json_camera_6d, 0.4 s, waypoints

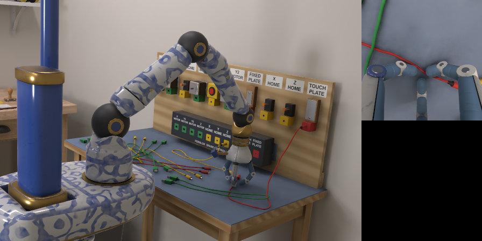R 196 228 1639, -8 97 23, 34 -19 92, 18, tips 0 -17 133, 14 9 132, -15 9 133. Base. Camera 582, 7 -97 -23
{"arm": {"position": [0.196, 0.228, 1.639], "rotation": [-0.936, -0.147, 0.321, 0.345, -0.187, 0.920], "gripper": 0.018, "thumb": [0.000, -0.017, 0.133], "index": [0.014, 0.009, 0.132], "middle": [-0.015, 0.009, 0.133]}, "base": [0.000, 0.000, 0.000]}

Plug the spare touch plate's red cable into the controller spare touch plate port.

{"arm": {"position": [0.202, 0.209, 1.647], "rotation": [-0.950, -0.138, 0.280, 0.303, -0.193, 0.933], "gripper": 0.018, "thumb": [0.000, -0.017, 0.133], "index": [0.015, 0.009, 0.132], "middle": [-0.015, 0.009, 0.133]}, "base": [0.000, 0.000, 0.000]}
